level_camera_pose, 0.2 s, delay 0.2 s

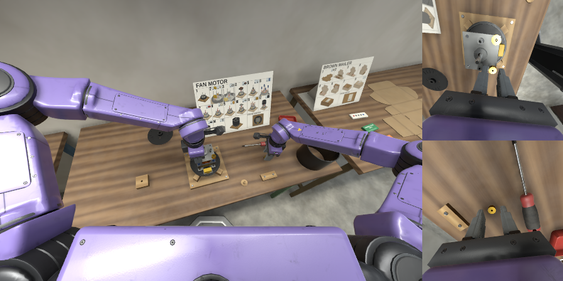R 288 676 346, 1 100 -1, 13 0 99, 36. L -52 526 259, 1 100 0, 18 0 -98, 23. Base. Head 0 57. Camera 713, 0 84 54, 100 0 0
R572669337501600499513500599036 L487632315501600500518500402023 B500500500 E500500

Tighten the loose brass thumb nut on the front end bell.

L487632315501600500596499471023 E500499
